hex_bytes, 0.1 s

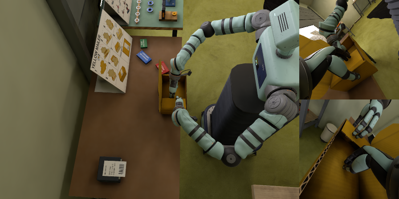R 84 1347 660, -3 100 -7, -31 -7 -95, 3, tips 13 32 104, 18 48 105, 4 47 105. L 112 1291 560, -1 98 17, 3 17 -98, 55, tips 13 -6 105, 18 -74 105, 3 -73 105. Base. Camera 2183, -4 90 43, 100 4 0

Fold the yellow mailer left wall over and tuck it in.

800800800800800800D968008008008008008008008008008028048317BA7F680E7D98027757F380385E8007FD8377FF800800800
